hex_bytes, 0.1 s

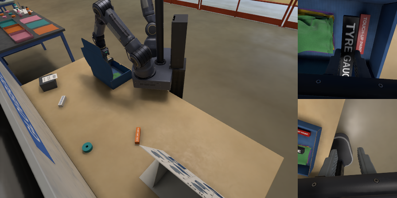R -363 528 1502, 0 100 0, 36 0 93, 38. L -410 738 1224, 0 100 0, -70 0 71, 23. Base. Camera 1675, -4 70 71, 100 6 0

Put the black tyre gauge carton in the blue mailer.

800800800800800800A828167F488F800800800E01800800800
